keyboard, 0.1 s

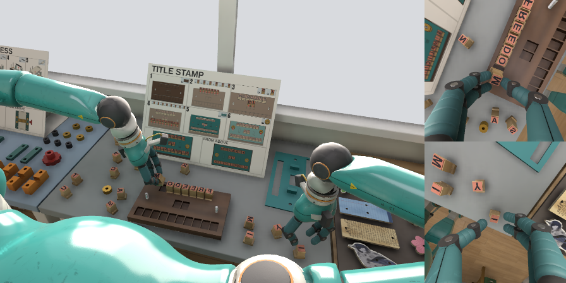R 218 585 380, 0 100 0, 96 0 27, 27, tips 0 -23 146, 12 22 147, -12 22 147. L -151 575 564, 26 96 12, 14 8 -99, 14, tips 0 17 145, 12 -14 146, -12 -13 147. Base. Camera 1451, 1 63 78, 100 -1 0

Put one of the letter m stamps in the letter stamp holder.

L> f1 x1
